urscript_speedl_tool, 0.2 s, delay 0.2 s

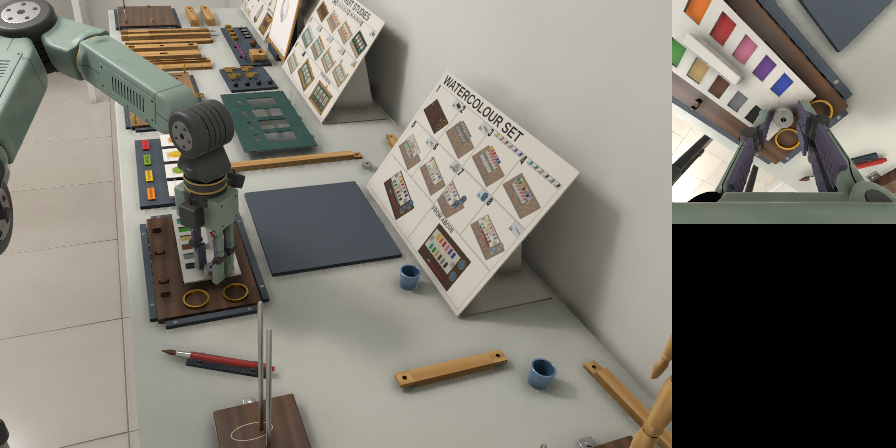R -163 614 732, 0 100 0, 88 0 -48, 34. Base. Camera 667, 4 58 81, 100 -7 0

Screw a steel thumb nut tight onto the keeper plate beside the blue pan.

speedl(in_tool([0.000, 0.000, 0.000, 0.00, 0.01, -2.14]), a=5)
rq_move(183)
set_base([0.000, 0.000, 0.00])
